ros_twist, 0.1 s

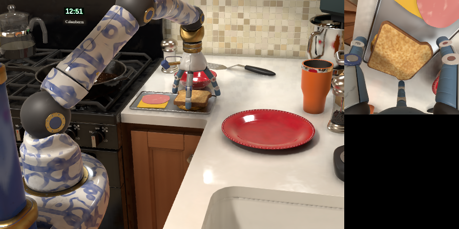R 598 -188 944, -1 -1 -100, 100 10 -1, 142, tips 0 -82 147, 71 41 147, -71 41 147. Base. Camera -820 -628 1539, 86 31 -41, 33 -94 -3

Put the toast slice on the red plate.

twist: {linear: {x: 0.000, y: 0.000, z: 0.000}, angular: {x: 0.00, y: 0.00, z: 0.00}}
gripper: {position: 0.142}
thumb: {thumb_x: 0.000, thumb_y: 0.000, thumb_z: 0.000}
index: {index_x: 0.000, index_y: 0.000, index_z: 0.000}
middle: {middle_x: 0.000, middle_y: 0.000, middle_z: 0.000}
cmd_vel: {linear: {x: 0.000, y: 0.000}, angular: {z: 0.00}}
